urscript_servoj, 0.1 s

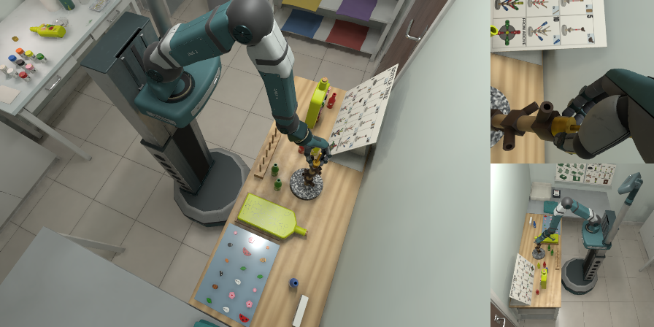R joints -5 49 119 -30 -44, 584 31 253, 26 -40 -88, 78 62 -5, 19, tips 15 29 124, 21 64 125, 4 63 125. Torso joints 858. Base. Camera 550 -421 1163, -21 35 -91, 91 41 -6
servoj([-0.0832, 0.8465, 2.0786, -0.5297, -0.7635])
rq_move(203)
set_thumb([0.015, 0.029, 0.124])
set_index([0.021, 0.064, 0.125])
set_middle([0.004, 0.063, 0.125])
set_torso([0.858])
set_base([0.000, 0.000, 0.0000])

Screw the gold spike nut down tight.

servoj([-0.0786, 0.8438, 2.0623, -0.4877, -0.6898])
rq_move(243)
set_thumb([0.018, 0.057, 0.114])
set_index([0.020, 0.048, 0.119])
set_middle([0.005, 0.055, 0.122])
set_base([0.000, 0.000, -0.0002])
